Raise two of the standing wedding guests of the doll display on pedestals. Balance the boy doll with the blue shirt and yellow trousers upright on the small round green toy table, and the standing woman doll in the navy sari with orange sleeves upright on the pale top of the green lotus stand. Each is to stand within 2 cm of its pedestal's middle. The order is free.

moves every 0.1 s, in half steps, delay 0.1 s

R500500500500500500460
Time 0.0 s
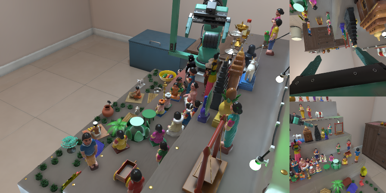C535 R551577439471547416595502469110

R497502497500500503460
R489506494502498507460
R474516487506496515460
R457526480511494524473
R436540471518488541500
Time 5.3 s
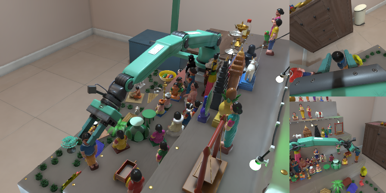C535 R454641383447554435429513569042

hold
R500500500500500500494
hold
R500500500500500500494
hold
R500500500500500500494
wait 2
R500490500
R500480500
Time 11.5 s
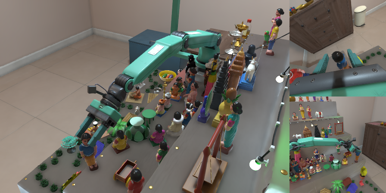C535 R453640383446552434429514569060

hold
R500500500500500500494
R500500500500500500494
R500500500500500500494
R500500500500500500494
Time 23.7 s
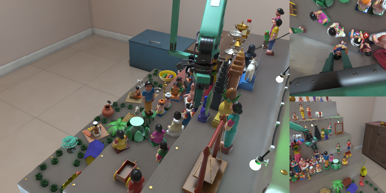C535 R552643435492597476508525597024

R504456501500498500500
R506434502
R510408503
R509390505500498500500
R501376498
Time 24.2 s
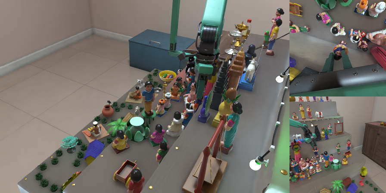C535 R553628436492597476507525597024

R483378489499502502500
R448406468499508502500
R415442449500514500500
R389476441500520500500
R375492445500522500500
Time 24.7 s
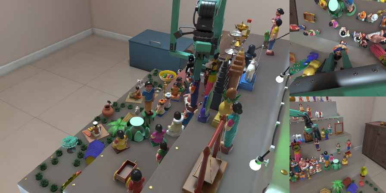C535 R542610429491597476513525596024

R368500463499522502500
R364500480499522502500
R362502502499524502500
R362504517499526502500
R372522528500524500500
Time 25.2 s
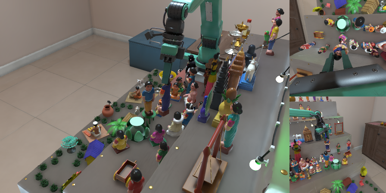C535 R513611425487597478529525592024

R385540528500522500500
R411558523500516500500
R436560518499512502500
R461548513
R478534508500504500500
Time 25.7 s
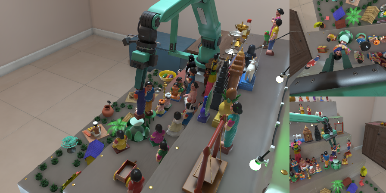C535 R495621429484597479540525588024

R489516504
hold
hold
R500500500
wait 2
R500504500
R499508502
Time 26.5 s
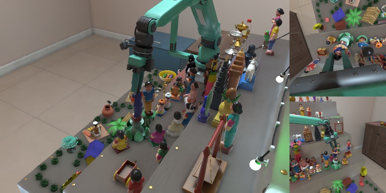C535 R494623430484597480541525588024

R497512503
R497512503500502500500
R499510502
R500510500
R500512500
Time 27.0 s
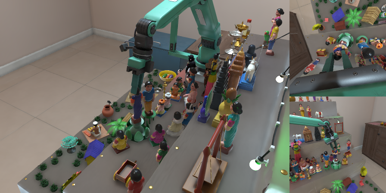C535 R493625430484597480541525587024

R502512501
R500500500
hold
hold
hold
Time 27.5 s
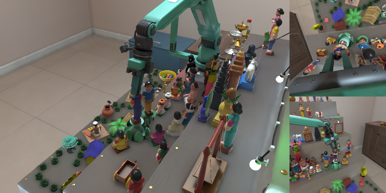C535 R493626430484597480541525587024

hold
hold
R502500501500500500528
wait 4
R500496500
R502490501
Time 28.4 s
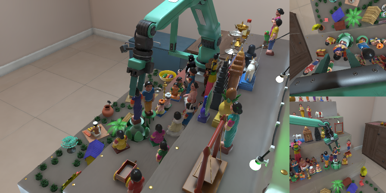C535 R493626430484597480541525587052

R502478504
R503462505
R505446509497500503500
R510432513492500507500
R516430518483500515500
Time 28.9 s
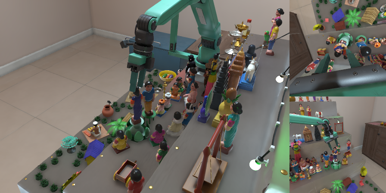C535 R494619431483596479541526587052

R518436522472500521500
R520446524466500526500
R520452524463500529500
R518460522467500528500
R515468520471500523500
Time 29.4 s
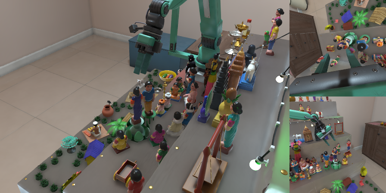C535 R498607436468585459535551579052

R511476514479500516500
R508484509487500510500
R503490505493500505500
hold
hold
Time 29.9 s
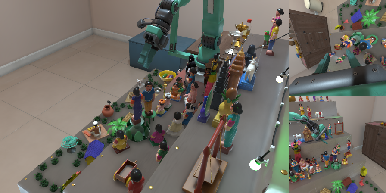C535 R500602439459576449529563572052

R500500500
hold
hold
hold
hold
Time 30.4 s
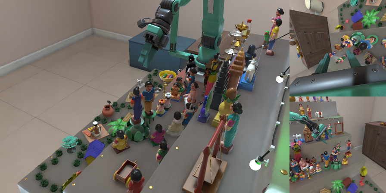C535 R500602439459576449529563572052

hold
hold
hold
hold
hold
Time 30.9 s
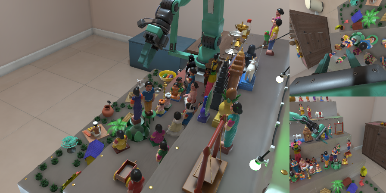C535 R500602439459576449529563572052

done
